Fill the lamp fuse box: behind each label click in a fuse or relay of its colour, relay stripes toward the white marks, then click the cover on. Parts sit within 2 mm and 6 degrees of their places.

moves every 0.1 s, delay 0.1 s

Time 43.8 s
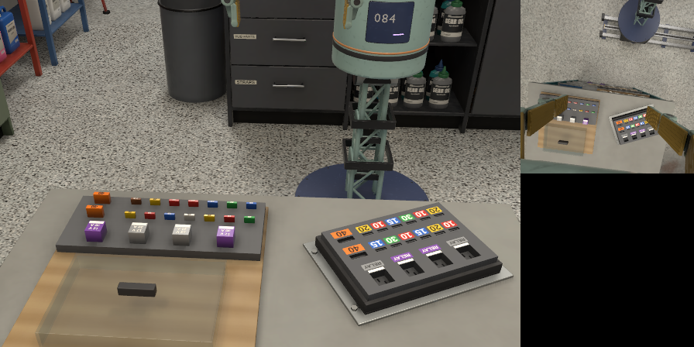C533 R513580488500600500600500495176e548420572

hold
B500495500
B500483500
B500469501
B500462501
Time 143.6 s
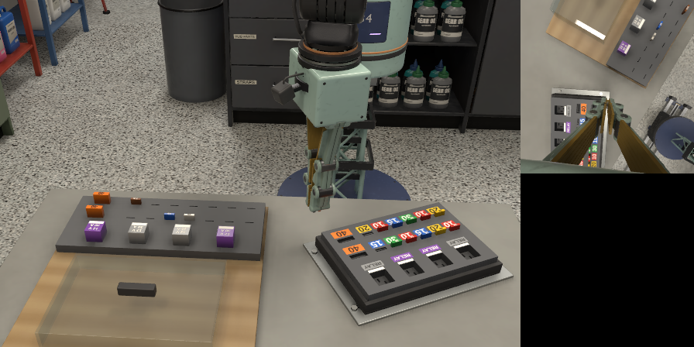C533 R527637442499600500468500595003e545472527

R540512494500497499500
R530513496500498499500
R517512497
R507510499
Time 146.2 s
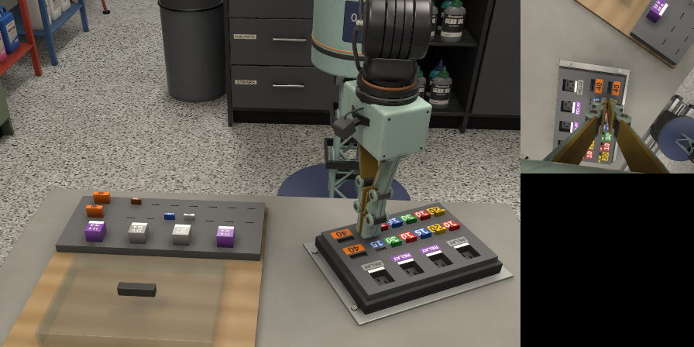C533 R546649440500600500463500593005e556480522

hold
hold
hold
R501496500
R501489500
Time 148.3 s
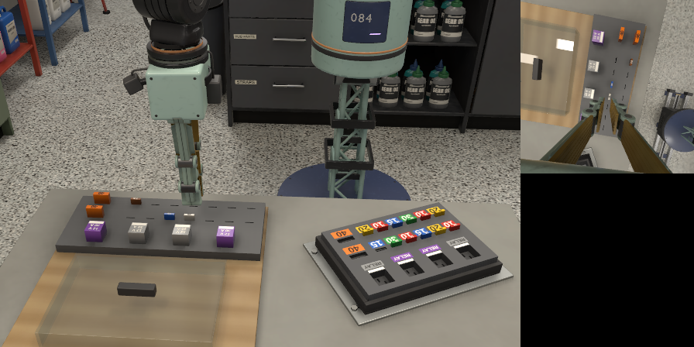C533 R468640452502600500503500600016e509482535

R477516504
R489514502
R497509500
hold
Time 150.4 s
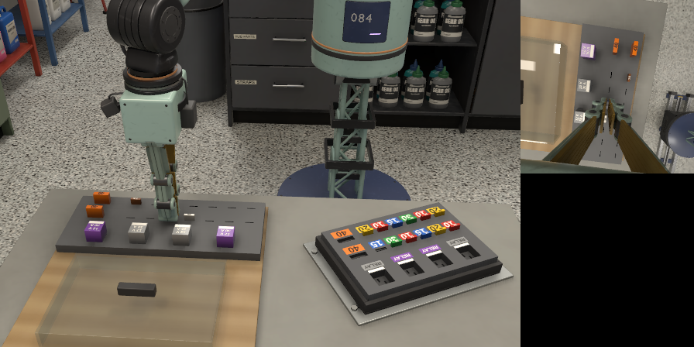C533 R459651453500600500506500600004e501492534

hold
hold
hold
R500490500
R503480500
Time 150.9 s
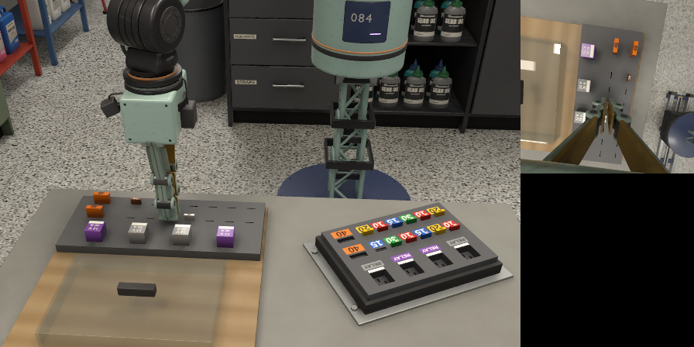C533 R459651453500600500506500600003e501492534

R515474496500499500500
R529477491500498500500
R541483489501496500500
R548487487501495500500
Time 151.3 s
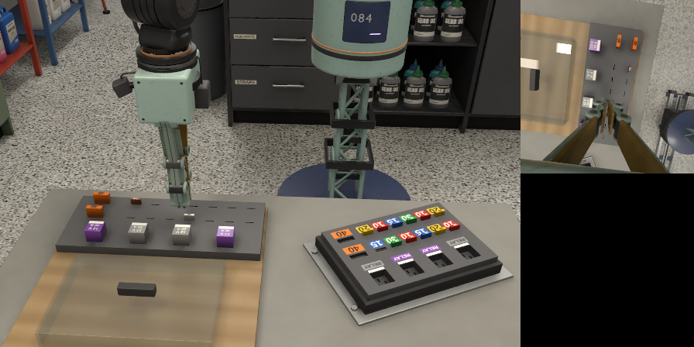C533 R467641451500600499504501600003e506484535

R550491486501494500500
R551493486501493499500
R551494486500492499500
R551496486500491499500
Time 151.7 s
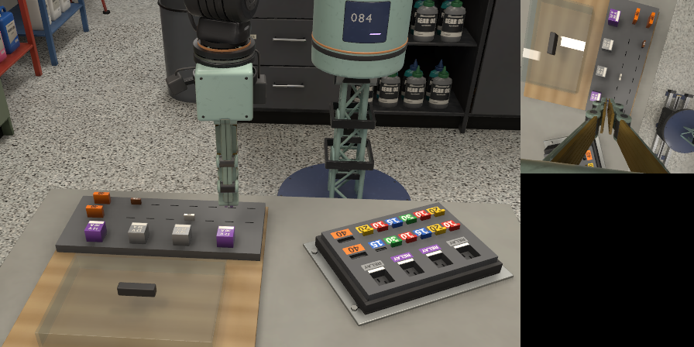C533 R492637445499600500493500600003e524477531

R551498486500490499500
R551499486500490499500
R551500486500491499500
R552501486500491499500
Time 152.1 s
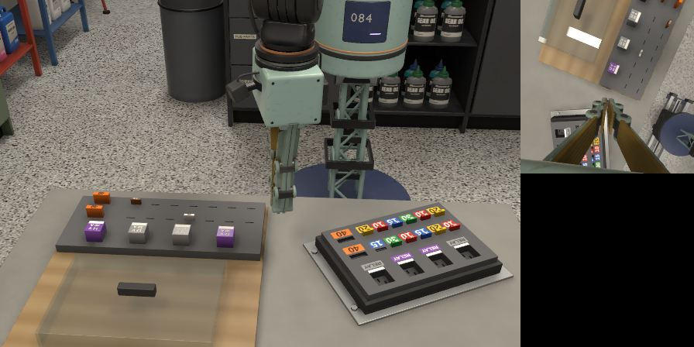C533 R514636439499600500478500598003e537476527

R551502486500492499500
R551504486500492499500
R549507486500493499500
R547510487500495499500
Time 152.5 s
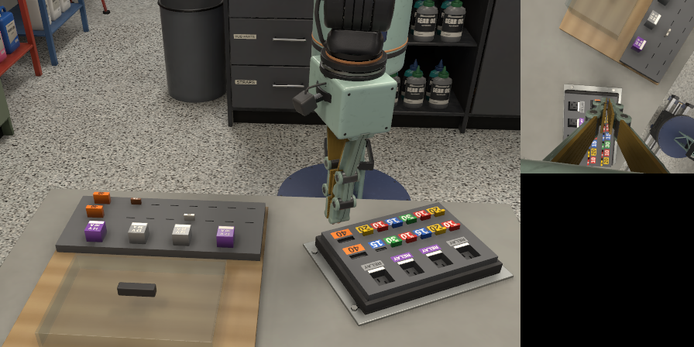C533 R534637434499600501468499595003e548478524

R539512490499496499500
R529513492
R516513496499499498500
R505511498
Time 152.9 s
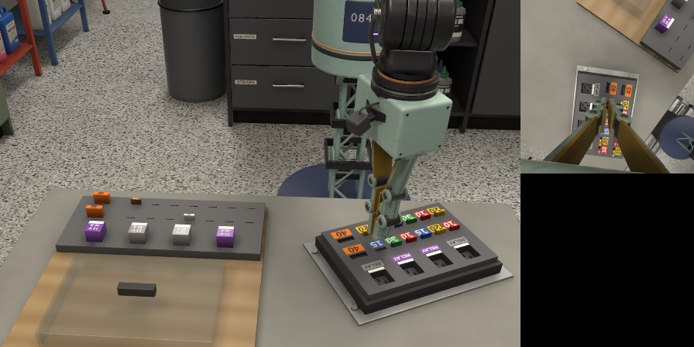C533 R549643430499600501463499593003e559483521

R500506500
hold
hold
hold
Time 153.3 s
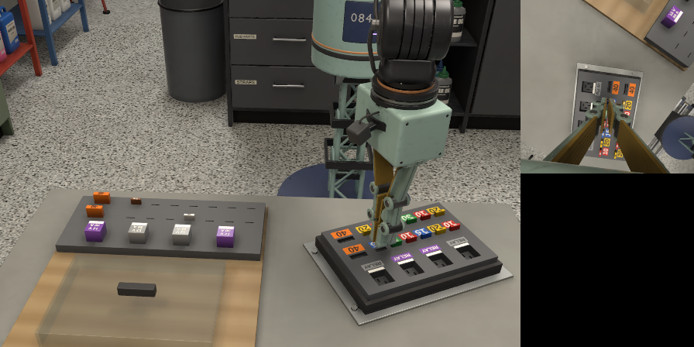C533 R550645430500600500463500593003e558485520

R500503500
R500506500
R500508500
R500507500
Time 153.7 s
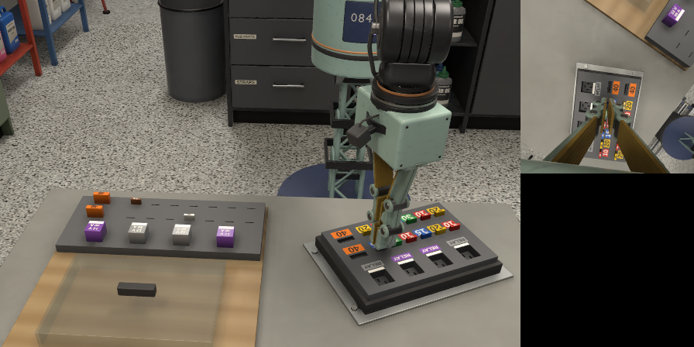C533 R550647430500600500463500593003e558486519

R500508500
R500511500
R500514500
R500515500
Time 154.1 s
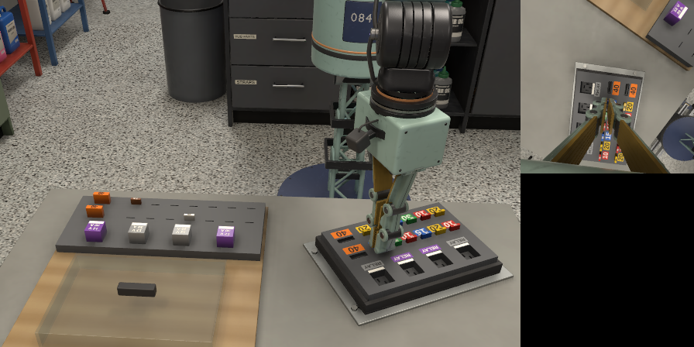C533 R550649430500600500463500593004e558488519

R500514500
hold
R500507500
R500500500
R500499500
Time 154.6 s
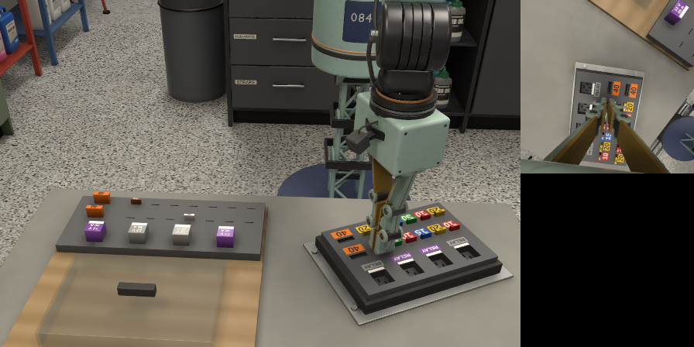C533 R550649430500600500463500593003e558488519

hold
hold
R500499500500500500510
hold
hold
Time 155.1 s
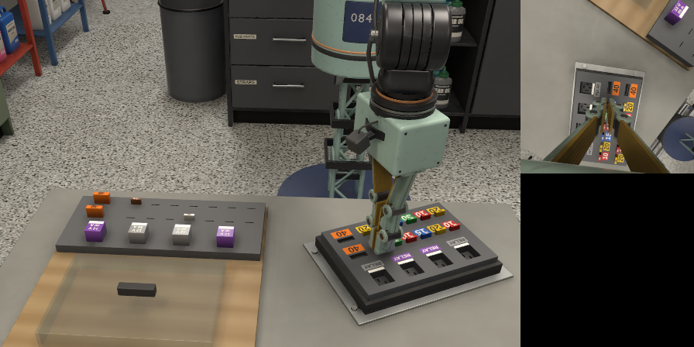C533 R550649430500600500463500593003e558487519

hold
R500496500
R500488500
R492482503
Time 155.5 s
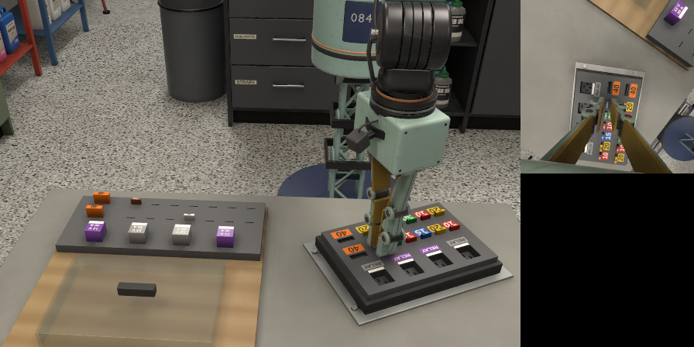C533 R550648430500600500463500593016e558487519

R477481507
R462484511500502500504
R454487514500503500500
R451491515501503500500
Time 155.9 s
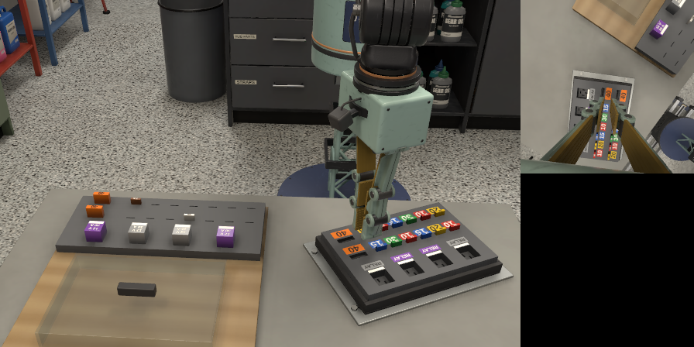C533 R538640433500600499465500594018e550478524

R449493515501504500500
R449496515501505500500
R449496516500506500500
R450497516500506501500
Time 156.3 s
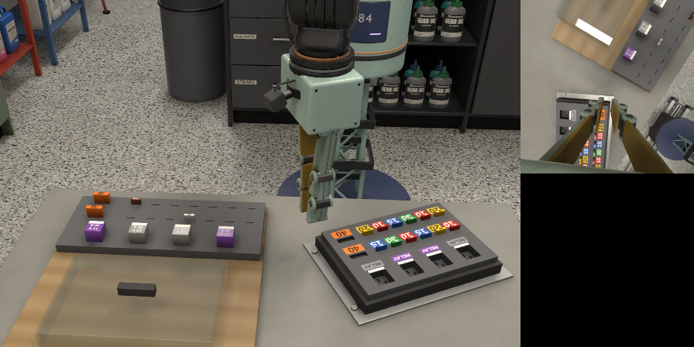C533 R519637439501600500470500595020e539476527

R449497516501506501500
R449498514501507501500
R449498515500507501500
R450499516500507501500
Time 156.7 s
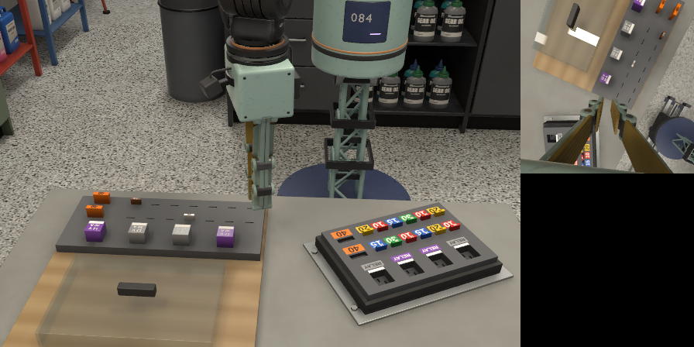C533 R497636445501600500479500598020e525476531

R450499516500507501500
R449501515501507501500
R449501515501507501500
R449502515500507501500
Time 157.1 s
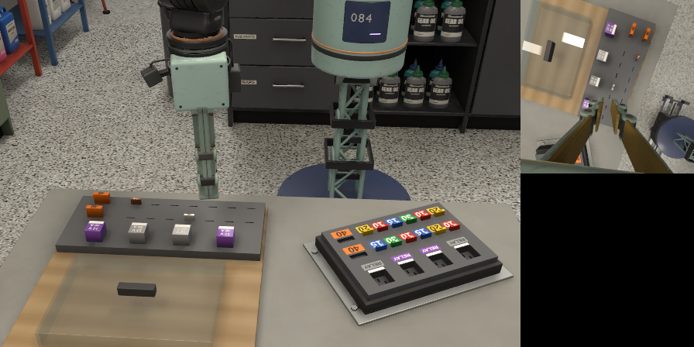C533 R472635452501600500491500600020e509478537

R450503516500506501500
R450503516500505501500
R449504515500505501500
R450506515500505501500
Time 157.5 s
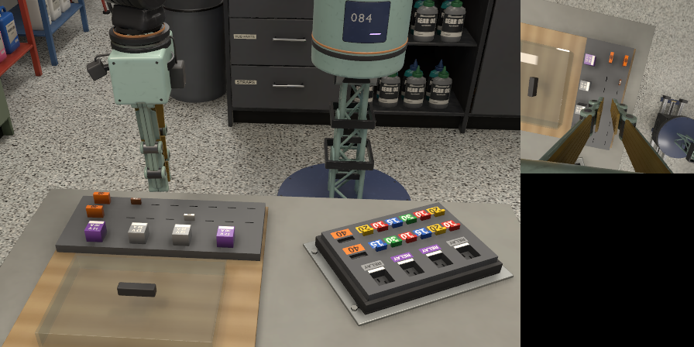C533 R450637459501600500500500600020e495483541

R452508514500504502500
R457510513500503502500
R466512511
R477513506
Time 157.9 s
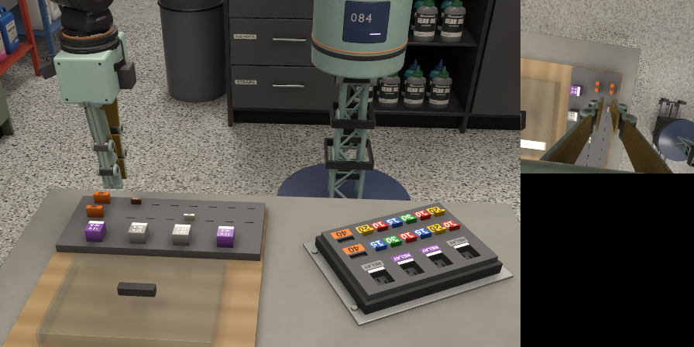C533 R432640464501600501505499600020e487489544

R489512503
R497508501
hold
hold
